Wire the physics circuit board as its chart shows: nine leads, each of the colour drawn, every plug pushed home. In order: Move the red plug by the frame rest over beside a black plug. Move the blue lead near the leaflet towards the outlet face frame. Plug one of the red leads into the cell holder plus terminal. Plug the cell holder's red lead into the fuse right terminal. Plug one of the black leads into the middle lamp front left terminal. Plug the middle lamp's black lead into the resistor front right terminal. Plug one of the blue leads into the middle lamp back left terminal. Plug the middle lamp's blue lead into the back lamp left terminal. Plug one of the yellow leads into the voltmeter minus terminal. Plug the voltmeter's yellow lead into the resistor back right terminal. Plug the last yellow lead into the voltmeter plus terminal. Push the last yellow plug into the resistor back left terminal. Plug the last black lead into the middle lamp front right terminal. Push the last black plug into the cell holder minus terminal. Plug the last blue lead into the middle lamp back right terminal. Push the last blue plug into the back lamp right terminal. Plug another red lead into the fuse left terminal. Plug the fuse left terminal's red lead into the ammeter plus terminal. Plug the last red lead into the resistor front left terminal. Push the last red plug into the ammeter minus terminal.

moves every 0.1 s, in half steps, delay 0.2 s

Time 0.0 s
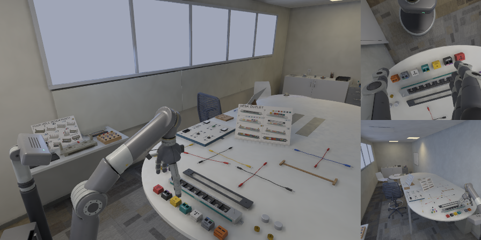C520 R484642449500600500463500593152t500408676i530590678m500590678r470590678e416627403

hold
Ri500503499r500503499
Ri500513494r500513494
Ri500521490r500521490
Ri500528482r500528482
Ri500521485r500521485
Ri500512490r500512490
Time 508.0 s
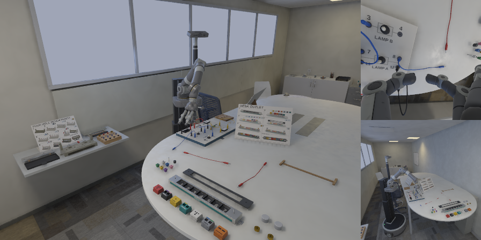C520 R514657653487596476444473422020t500477657i530625657m500521660r470624657e541556760

R468502481474548496500e532518503
R468502481474548496500e532520503
R468502481472546496500e532520503
R468502481470544493500e532524501
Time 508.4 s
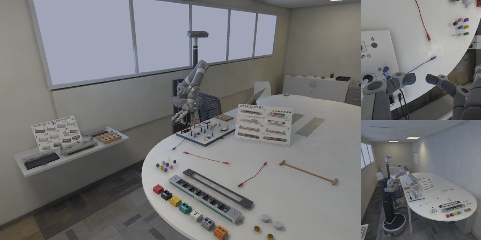C520 R506657649478591466418464455020t500477657i530625657m500521660r470624657e547559761

R468504481471544491500e530526499
R466506481471544491500
R466508479469542489500
R466512479469540489500
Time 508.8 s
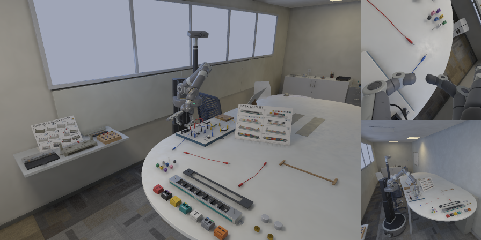C520 R498658644470585456407464495020t500477657i530625657m500521660r470624657e554565761

R462518481467540489500
R464528479467536487500
R472548481469532487500
R479570490475526490500
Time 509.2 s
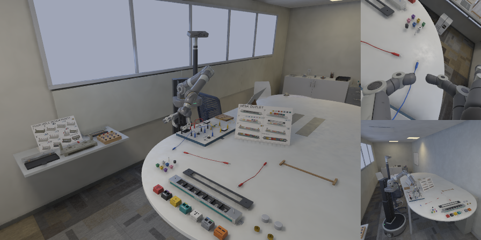C520 R490661639462576447408476532020t500477657i530625657m500521660r470624657e559573758

R490582497484514495500
R498582500494504497500
R498562502
R500538500
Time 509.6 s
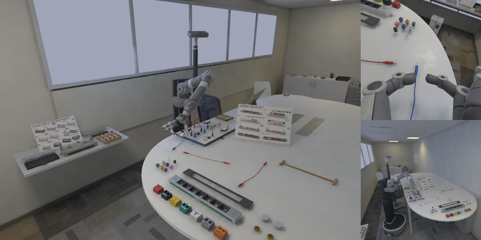C520 R486676637458570443414489549020t500477657i530625657m500521660r470624657e560582753

R502518500
hold
R502500500
hold
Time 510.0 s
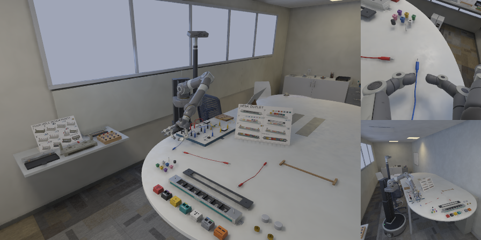C520 R486684637458570442414489549020t500477657i530625657m500521660r470624657e558585750

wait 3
R502498500
hold
R500500500
hold
